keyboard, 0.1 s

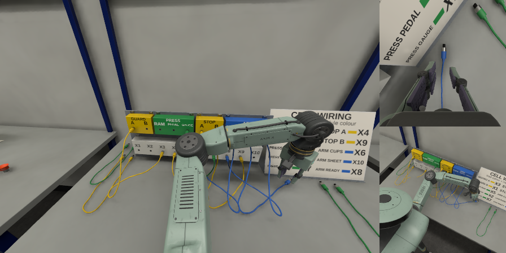R 396 411 360, 16 98 12, 53 1 -85, 30. Base. Camera 480, 0 46 89, 100 0 0

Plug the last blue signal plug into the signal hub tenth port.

> f1
